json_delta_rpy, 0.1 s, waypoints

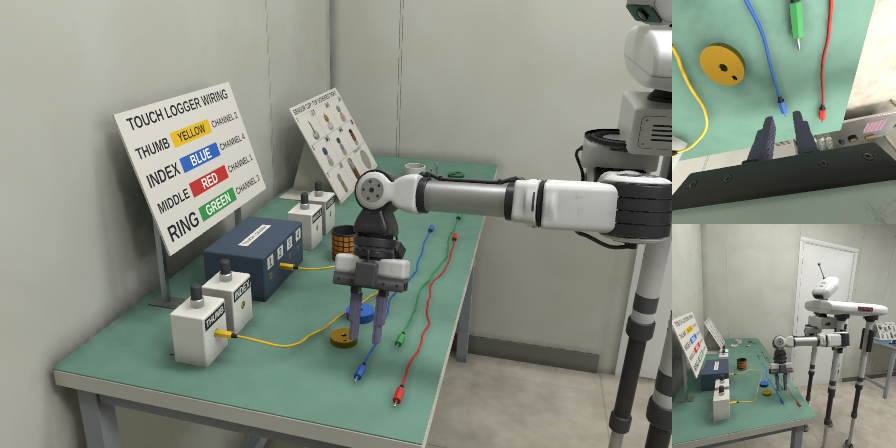R 617 419 62, 0 37 -93, -100 0 0, 26. Base. Camera 398 1232 563, 29 -89 -35, -95 -31 -1

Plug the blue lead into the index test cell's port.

{"arm": {"position": {"x": 0.8, "y": 13.7, "z": -38.2}, "rotation": {"roll": 0.0, "pitch": 0.0, "yaw": -0.1}}, "base": {"forward": 0.1, "left": -0.1, "turn_left": 0.0}}
